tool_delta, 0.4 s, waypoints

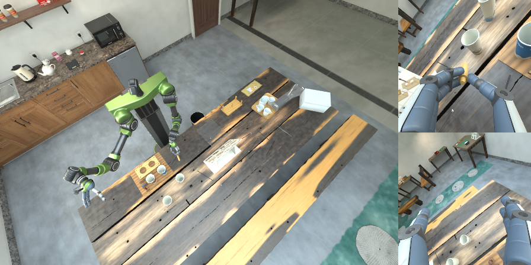R -732 1101 91, 37 51 -77, -91 37 -19, 126, tips 0 -75 146, 12 74 147, -12 74 147. L -330 1597 582, 30 68 -67, -86 50 13, 5, tips 0 12 144, 12 -9 146, -12 -11 147. Base. Camera 1850, -6 89 46, 100 6 0

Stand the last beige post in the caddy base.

R500500500t500500500i500500500m500500500 L363392505523505547495t500480490i500515493m500519491 B500500500
